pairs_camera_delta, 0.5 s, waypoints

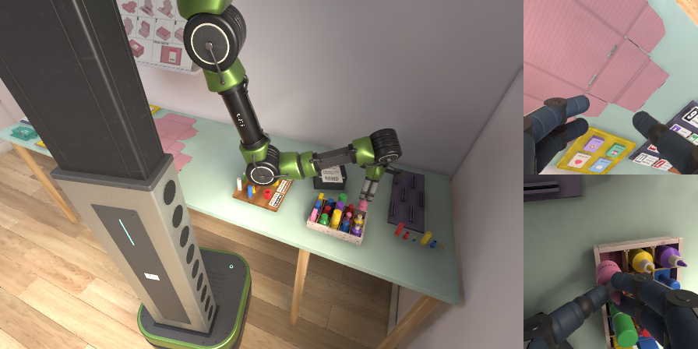R 352 70 925, -5 82 57, -42 50 -76, 2, tips 0 -10 144, 12 9 145, -12 10 146. L -677 -265 1196, -18 57 80, -98 -5 -18, 39, tips 0 29 145, 12 -27 146, -12 -27 146. Base. Camera 792, -1 -74 -67

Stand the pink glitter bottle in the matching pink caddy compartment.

R: position x=-3 y=+12 z=-5 rotation rx=-0.5 ry=-0.1 rz=+0.3 grip=-2 thumb thumb_x=+0 thumb_y=+8 thumb_z=-3 index index_x=+0 index_y=-6 index_z=-2 middle middle_x=+0 middle_y=-8 middle_z=-3 | L: grip=+1 thumb thumb_x=+0 thumb_y=+0 thumb_z=+0 index index_x=+0 index_y=+0 index_z=+0 middle middle_x=+0 middle_y=+0 middle_z=+0 | base forward=+0 left=+0 turn_left=+0.0
